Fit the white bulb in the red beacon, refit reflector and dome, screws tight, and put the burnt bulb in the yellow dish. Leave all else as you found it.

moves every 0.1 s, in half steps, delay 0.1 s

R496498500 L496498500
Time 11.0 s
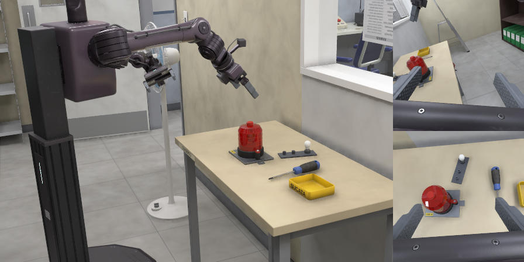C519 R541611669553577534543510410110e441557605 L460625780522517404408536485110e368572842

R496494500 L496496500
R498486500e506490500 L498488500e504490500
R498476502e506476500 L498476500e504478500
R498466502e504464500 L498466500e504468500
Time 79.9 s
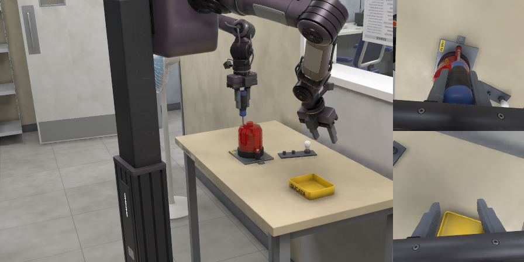C519 R600644629536587535570500429055e573540541 L541638716499600500575500567029e485544756

L498504502500386498500
L498504502500386500500e504500498
L498502502500394500500
L498494502500434500500e504494500
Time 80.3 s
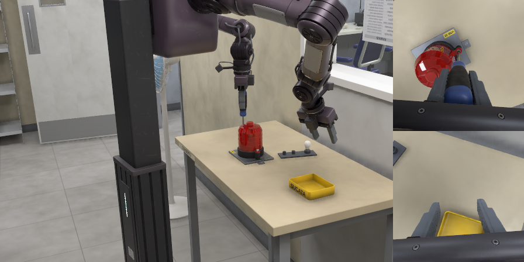C519 R600644629536587535570500429055e573540541 L541637716500600500500500600029e484545756

L496488500500482500500e510480503
L496488500500542498500e510472505
L496492500500588498500e510476503
L496496500500608500500
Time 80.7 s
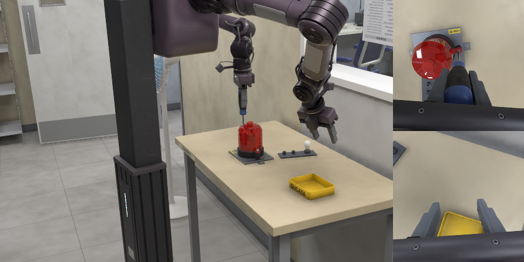C519 R600644630536587535570500429055e572540541 L541636716500600500505500600029e485540757

L498498500500612500500
L498500500502610500500
L498498500502610500500e516478499
L498498500500612500500
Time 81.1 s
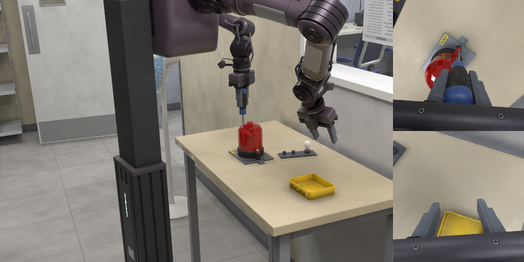C519 R600644630536587535570500429055e573540541 L541636716500600500571500570029e487538757

L496498500500612500500
L496498500500612500500
L496498500500612500500
L498498502500612500500
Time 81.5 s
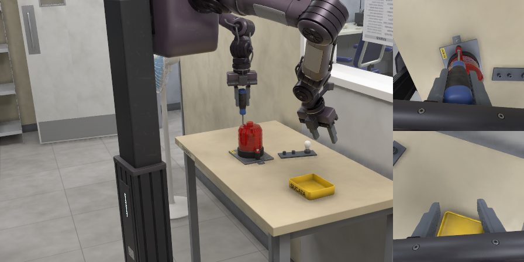C519 R600644630536587535570500429055e573540541 L541636716500600500598500481029e489533757

L498500502500612500500
L498500502500610500500
L498498500500612500500
L498496500500612500500e516476495
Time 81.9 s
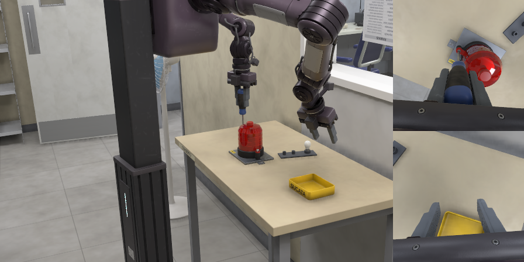C519 R600644630536587535570500429055e573540541 L541636716500600500551500414029e491529756

L498498500500612500500
L498498500500612500500
L498498500498610500500
L498498500500610500500
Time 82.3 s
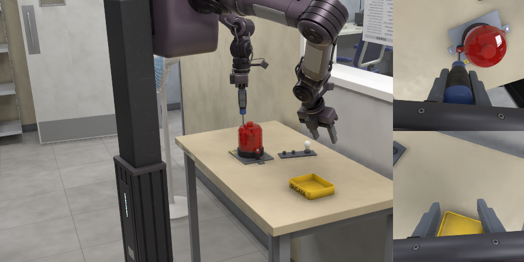C519 R600644629536587535570500429055e572540540 L541636716500600501478501403029e493526756

L498500500500612500500e510490497
L498500500500612500500e506496498
L498500500500604500500
L498506500500564500500e504504498
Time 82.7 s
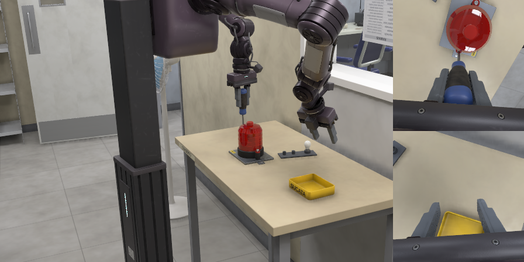C519 R600644629536587535570500429055e572540540 L541636716500600500412500453029e495523755

L498514500500522500500
hold
L498504500
hold
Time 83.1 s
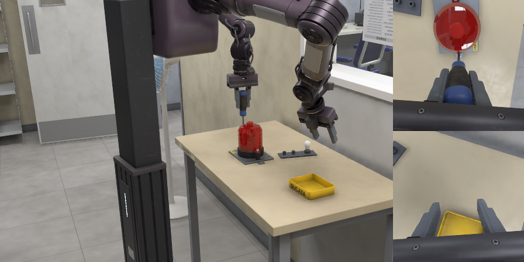C519 R600644629536587535570500429055e572540540 L541637716500600500402500480029e496524755

hold
L496504502500452500500
L496504502500404500500
L496504502500388498500
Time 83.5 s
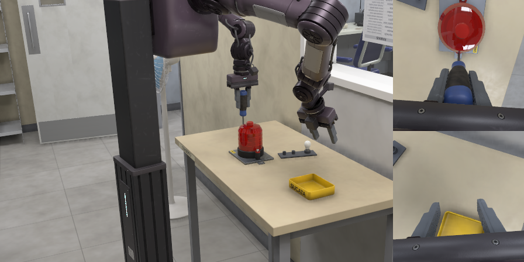C519 R600644629536587535570500429055e572540540 L541637716499600500415500448029e494526755

L496504502500386498500
L496504502500386498500
L496504500500386498500
L498504500500386498500
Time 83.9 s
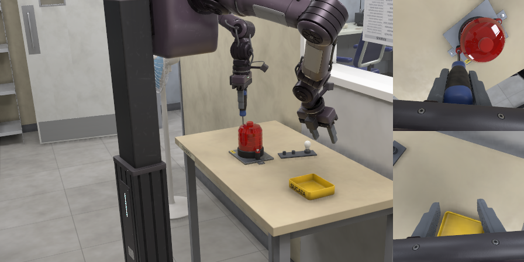C519 R600644629536587535570500429055e572540540 L541637716500600501473500404029e492531756

L498504502498386500500
L498504502498386498500e490518499
L496504500500384498500
L498504500500384498500
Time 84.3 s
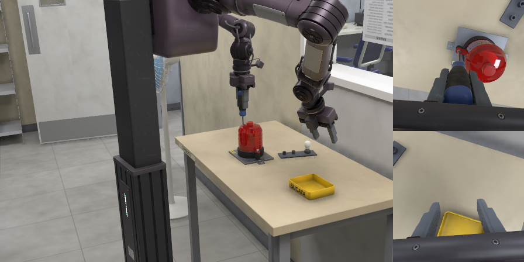C519 R600644630536587535570500429055e573540541 L541637716500600500564500423029e488536757

L498504500500386500500
L498504500500386500500
L498504500500386498500e494516498
L498504500500386498500
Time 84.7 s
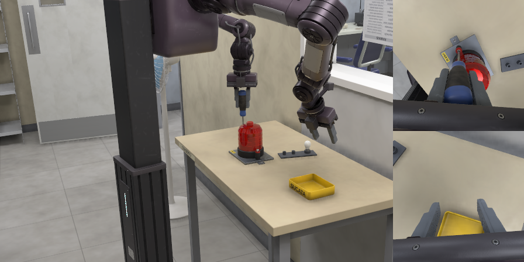C519 R600644629536587535570500429055e573540541 L541637716499600500599501487029e487540756

L498504502500386498500
L498504502500386498500
L498504502500386498500
L498504502500386500500e496514498
